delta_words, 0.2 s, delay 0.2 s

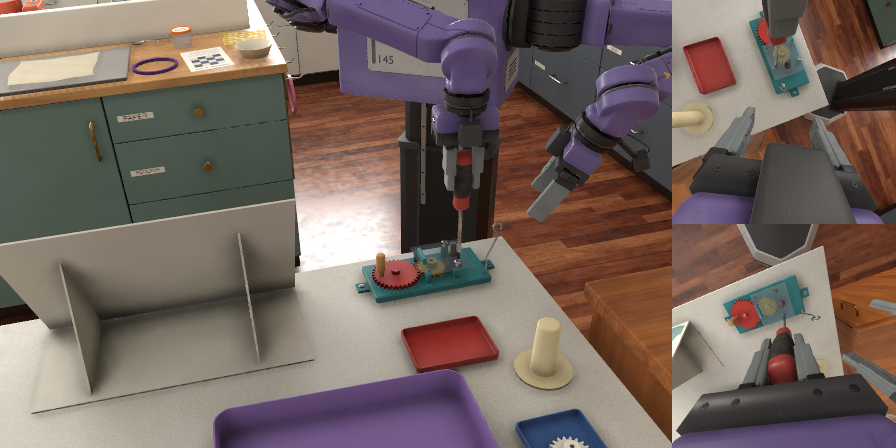R 172 525 970, -1 100 0, 100 1 7, 30. L 298 560 958, -47 87 15, 31 0 95, 80. Base. Camera 730, -3 52 85, 100 6 0

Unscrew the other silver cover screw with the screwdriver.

R up 1 near 1 cw 64 close 10 L right 0 B500500500
